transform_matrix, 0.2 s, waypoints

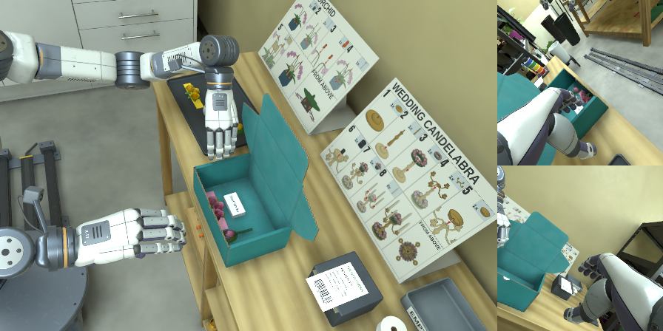R 596 -89 1080, 55 34 -77, 64 41 64, 74, tips 15 2 125, 21 91 126, 4 91 126, -13 92 122, -27 92 108. L 588 273 950, 0 0 -100, -36 93 0, 77, tips 15 -1 124, 21 -92 126, 4 -93 125, -13 -93 122, -27 -94 108. Base. Camera 760 -402 1718, -7 63 -77, 96 24 11
right matrix: -0.531 0.645 0.550 0.596 0.847 0.412 0.335 -0.089 -0.010 0.644 -0.765 1.080; gripper: 0.074; thumb: 0.015 0.002 0.125; index: 0.021 0.091 0.126; middle: 0.004 0.091 0.126; ring: -0.013 0.092 0.122; little: -0.027 0.092 0.108
left matrix: -0.932 -0.364 -0.004 0.588 -0.364 0.932 0.001 0.273 0.003 0.003 -1.000 0.950; gripper: 0.077; thumb: 0.015 -0.001 0.124; index: 0.021 -0.092 0.126; middle: 0.004 -0.093 0.125; ring: -0.013 -0.093 0.122; little: -0.027 -0.094 0.108
base: 0.000 0.000 0.000

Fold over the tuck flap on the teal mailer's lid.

right matrix: -0.531 0.645 0.549 0.597 0.847 0.411 0.337 -0.090 -0.008 0.644 -0.765 1.079; gripper: 0.075; index: 0.021 0.092 0.125; ring: -0.013 0.092 0.121; little: -0.028 0.094 0.108
left matrix: -0.932 -0.363 -0.005 0.588 -0.363 0.932 0.003 0.271 0.003 0.004 -1.000 0.950; thumb: 0.015 0.000 0.124; index: 0.021 -0.092 0.125
base: 0.029 -0.041 0.094
